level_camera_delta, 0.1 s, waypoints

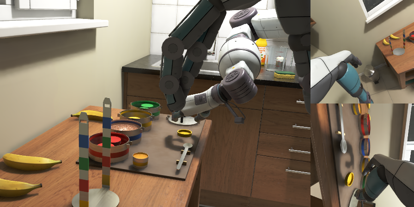R 131 373 1186, -11 62 78, -99 0 -15, 37, tips 21 19 153, 21 97 154, 9 54 93. L 99 83 355, 0 100 0, 99 0 -10, 119, tips 22 14 152, 30 -130 154, 6 -130 154. Base. Camera 447, 1 26 96, 100 -5 0

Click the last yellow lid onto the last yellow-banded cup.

R500541500499501500501t500500500i500500500m500500500 L500500500 B500499500
